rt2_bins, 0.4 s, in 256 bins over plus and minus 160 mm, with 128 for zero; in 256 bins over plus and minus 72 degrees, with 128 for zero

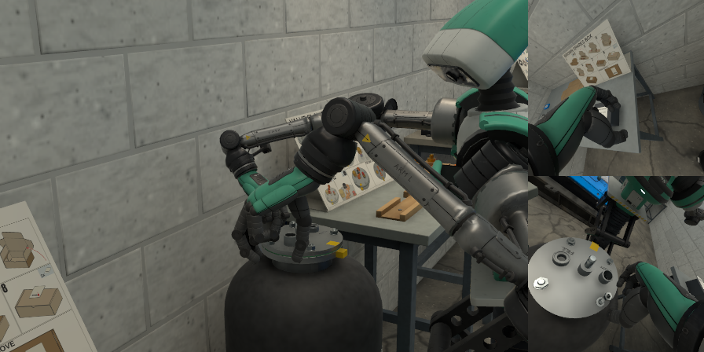R 533 -143 66, -2 -1 -100, -90 43 1, 14, tips 18 26 106, 17 68 108, 6 44 75, -10 40 66, -21 39 59. L 339 399 231, 0 -1 -100, -99 -17 1, 44, tips 15 -17 125, 24 -76 125, 6 -77 125, -10 -40 66, -22 -39 60. Base. Camera 78 1192 567, 32 -91 -26, -95 -32 -3

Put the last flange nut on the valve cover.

0 127 131 126 127 128 51 217 128 128 128 128 128 128 128 128 128 128 128 128 128 128 128 128 128 128 128 128 128 138 128 128 128 128 128 128 128 128 128 128 128 128 128 128 128 128 128 128
